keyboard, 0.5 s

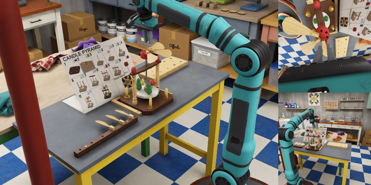R 28 571 1555, 11 98 17, -76 -3 65, 15. Base. Camera 904, -1 48 88, 100 3 0

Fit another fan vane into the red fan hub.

> a31 f14 s55 q16 z4
